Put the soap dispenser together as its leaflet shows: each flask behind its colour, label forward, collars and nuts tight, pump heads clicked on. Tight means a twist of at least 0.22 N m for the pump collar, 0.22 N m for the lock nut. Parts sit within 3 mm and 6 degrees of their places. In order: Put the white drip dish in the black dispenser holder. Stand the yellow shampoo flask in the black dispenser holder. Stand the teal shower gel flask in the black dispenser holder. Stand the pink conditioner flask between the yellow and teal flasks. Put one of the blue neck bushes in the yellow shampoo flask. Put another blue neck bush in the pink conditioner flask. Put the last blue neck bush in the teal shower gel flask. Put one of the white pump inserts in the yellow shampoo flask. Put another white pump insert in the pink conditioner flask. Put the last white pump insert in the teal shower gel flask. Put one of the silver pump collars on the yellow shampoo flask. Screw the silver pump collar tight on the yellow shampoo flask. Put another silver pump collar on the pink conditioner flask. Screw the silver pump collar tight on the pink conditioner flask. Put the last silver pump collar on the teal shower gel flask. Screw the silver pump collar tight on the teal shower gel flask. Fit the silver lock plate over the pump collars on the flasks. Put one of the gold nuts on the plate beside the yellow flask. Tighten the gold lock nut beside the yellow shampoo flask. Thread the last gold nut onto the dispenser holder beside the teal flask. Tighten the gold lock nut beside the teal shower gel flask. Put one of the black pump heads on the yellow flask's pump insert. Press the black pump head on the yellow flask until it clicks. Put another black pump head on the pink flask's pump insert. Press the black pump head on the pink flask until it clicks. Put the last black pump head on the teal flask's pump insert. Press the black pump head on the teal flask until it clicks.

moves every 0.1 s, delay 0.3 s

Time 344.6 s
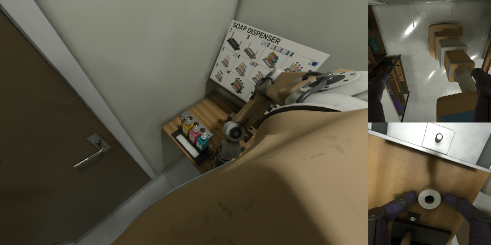C555 R542680301500600500442500418039t500472646i500528646e574574335 L403556254512598486577500564126t500575646i500426647e399483209 E460555

Rt500506500i500496500
Rt500503499i500496499
Rt500507497i500487496
Rt500512495i500480493
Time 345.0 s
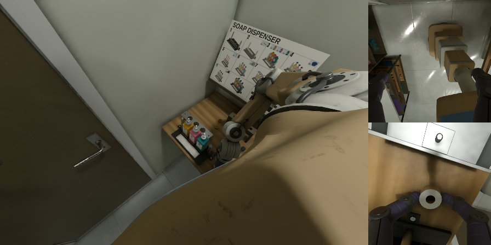C555 R542680301500600500442500418030t500478647i500525647e574574335 L403556254512598486577500564126t500575646i500426647e399483209 E460555

Rt500513495i500480493
R500494499t500514495i500480493
R500485499t500513495
R501475504500495500500
R503468512500485500500
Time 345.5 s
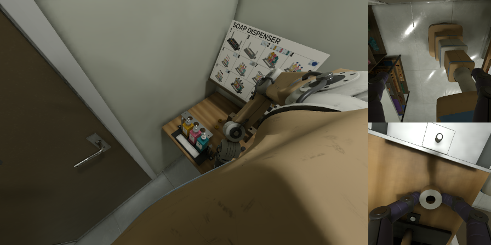C555 R542680301500600500442500418028t500479646i500523646e575574335 L403556254512598486577500564126t500575646i500426647e399483209 E460555

R504462519500477500500
R504458525500472500500
R502456529500469500500
R500456530500469499500
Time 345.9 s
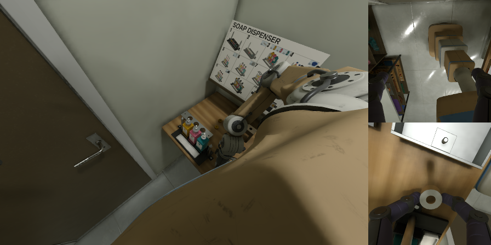C555 R543671304500600500450500413027t500480646i500523646e578568337 L403556254512598486577500564126t500575646i500426647e399483209 E460555

R497456531500469499500
R492459531500471499500
R486462531500478499500
R479466529500489499500e486484510
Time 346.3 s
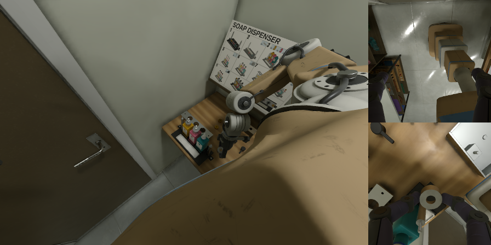C555 R543650318499600500498500400027t500480646i500523646e586550339 L403556254512598486577500564126t500575646i500426647e399483209 E460555

R474475521e476487514
R469486510
R469496498e463497515
R474502490e466498512
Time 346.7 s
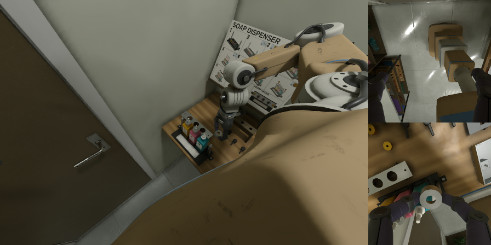C555 R538636330499600499524500403027t500480646i500523646e585544341 L403556254512598486577500564126t500575646i500426647e399484209 E460555

R482504489
R492502493
hold
R501499498
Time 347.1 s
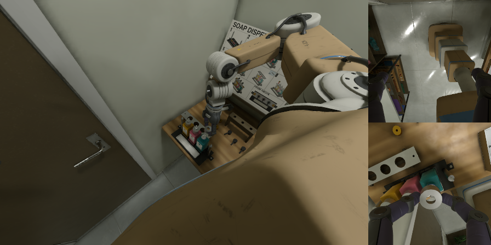C555 R525634331500600499524499403027t500480646i500523646e569542347 L403556254512598486577500564126t500575646i500426647e400483208 E460555

hold
R500501499
R500505500
R500510500
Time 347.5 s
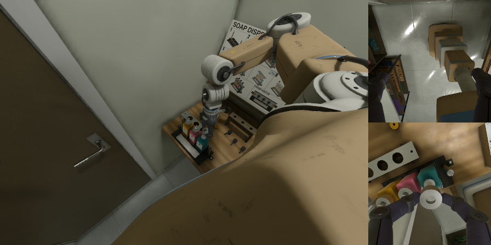C555 R523634330500600499524499403027t500480646i500523646e568542347 L403556254512598486577500564126t500575646i500426647e400483208 E460555

R500514499
R500516498
R500516498
R500511499
